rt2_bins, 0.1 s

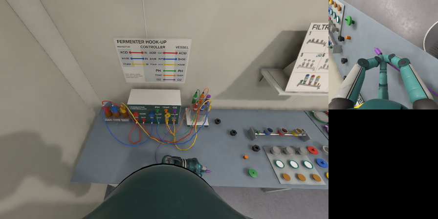R 267 -227 68, -4 -67 -74, 6 74 -67, 0, tips 0 -5 153, 6 4 153, -7 4 153. Base. Camera 105 -1 869, 61 -1 -79, -1 -100 0

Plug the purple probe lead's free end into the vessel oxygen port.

0 128 128 128 128 128 128 210 128 128 128 128 128 128 128 128 128 130 128 127
